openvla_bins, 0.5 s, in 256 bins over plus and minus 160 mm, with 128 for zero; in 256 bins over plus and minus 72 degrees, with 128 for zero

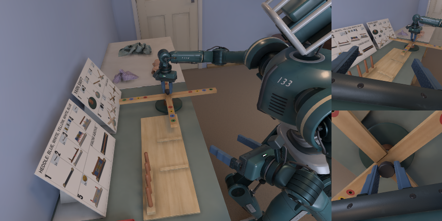R 10 -111 1366, 9 82 57, -92 -15 36, 30. L 177 95 677, -60 -35 72, 79 -18 58, 110. Base. Camera 786, -8 -82 -57

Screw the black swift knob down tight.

128 128 128 137 207 183 57 128 128 128 128 128 128 255 128 128 128
